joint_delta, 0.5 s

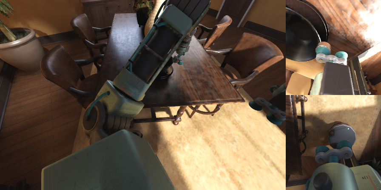R joints 147 -6 63 84 62 -59 2, 456 50 1236, 0 0 -100, 0 -100 0, 40. L joints 129 11 -41 75 -39 -51 -3, 577 512 1081, -1 2 -100, 0 -100 -2, 0. Torso joints 710. Camera 86 66 1511, 30 55 -78, 88 -48 0

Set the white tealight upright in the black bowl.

L456633473405487484427500
